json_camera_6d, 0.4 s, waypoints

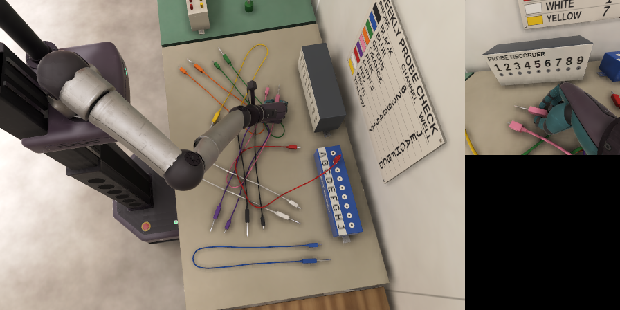R 164 -197 1281, 14 -38 91, 99 13 -10, 9, tips 15 30 125, 15 64 126, 7 44 74, -10 40 66, -22 39 60. Base. Camera 1168, -5 -33 -94
{"arm": {"position": [0.164, -0.197, 1.281], "rotation": [0.080, -0.915, -0.396, 0.986, 0.130, -0.100], "gripper": 0.009, "thumb": [0.015, 0.030, 0.125], "index": [0.015, 0.064, 0.126], "middle": [0.007, 0.044, 0.074], "ring": [-0.010, 0.040, 0.066], "little": [-0.022, 0.039, 0.060]}, "base": [0.000, 0.000, 0.000]}

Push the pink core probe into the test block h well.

{"arm": {"position": [0.164, -0.197, 1.279], "rotation": [0.080, -0.915, -0.396, 0.986, 0.130, -0.101], "gripper": 0.000, "thumb": [0.015, 0.037, 0.124], "index": [0.016, 0.056, 0.126], "middle": [0.006, 0.044, 0.074], "ring": [-0.010, 0.040, 0.066], "little": [-0.021, 0.039, 0.060]}, "base": [0.000, 0.000, 0.000]}
